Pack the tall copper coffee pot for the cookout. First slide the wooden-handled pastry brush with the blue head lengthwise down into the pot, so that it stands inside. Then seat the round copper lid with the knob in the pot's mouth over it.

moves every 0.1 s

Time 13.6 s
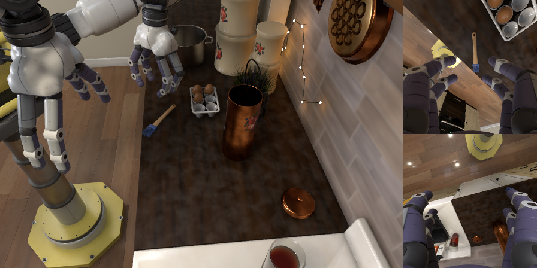C548 R422625368500600500516500599202t529383735i529616735m471616735r471384735e333572297 L456668465490599490580501440088t529563734i529450733m471450733r471551734e461619586

L505519500504497497500t500488500i500513479m500513479r500487478
L505520501504496497500t500488492i500511485m500511485r500489484
L505520500503496497500t500489487i500510492m500510492r500490492
L505520500503497497500t500489482i500502498m500502498r500498498e502499496
L504519500503497497500t500488484i500504500m500504500r500495500
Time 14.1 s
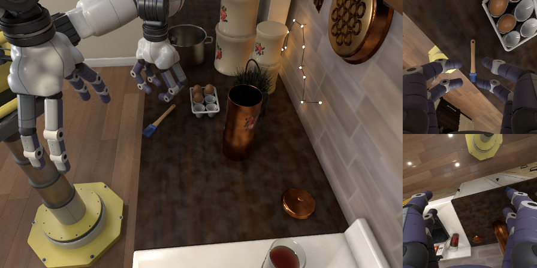C548 R422625368500600500516500599202t529383735i529616735m471616735r471384735e333572297 L460680465497600497584501446047t529541721i529469711m471469711r471531711e463619583

L504519500502497497500t500489489r500497500
L504520500501499498500t500492495
L504520500501499499500t500503501i500504499m500504499r500497499
L504519500t500496497i500511496m500511496r500489496
L503518500t500498499i500503499m500503499r500497499
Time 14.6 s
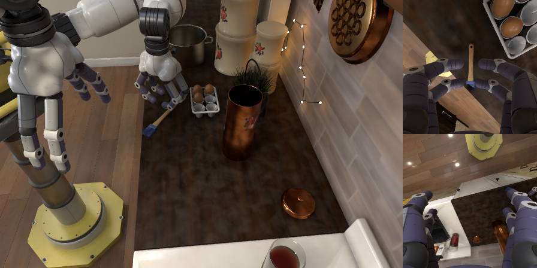C548 R422625368500600500516500599202t529383735i529616735m471616735r471384735e333572297 L462691465499600501586501449033t529533712i529474710m471474710r471526709e464622582

L502513500t500492496i500506497m500506497r500494497
L501507500t500499501i500494502m500494502r500506502
L501503500
hold
hold
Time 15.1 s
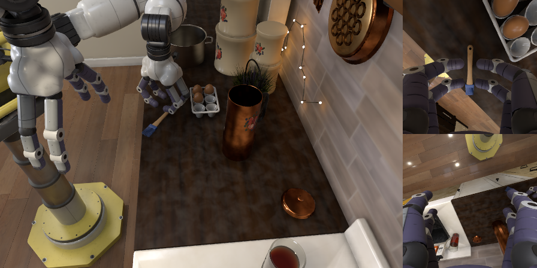C548 R422625368500600500516500599202t529383735i529616735m471616735r471384735e333572297 L463695465500600500586501449029t529528710i529473710m471473710r471527710e465624582

hold
L500506500
L500513500
L500521500
L500524500e500506502
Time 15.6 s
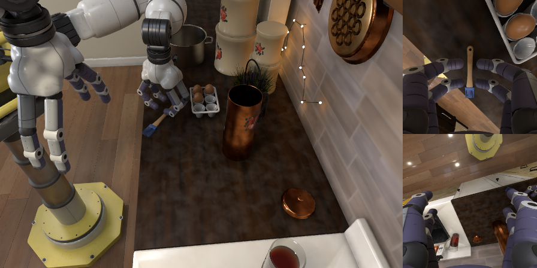C548 R422625368500600500516500599202t529383735i529616735m471616735r471384735e333572297 L463700465500600500586500449030t529528710i529472710m471472710r471528710e465626582

L499523500e499504504
L500517500
L500512501
L500508500
hold
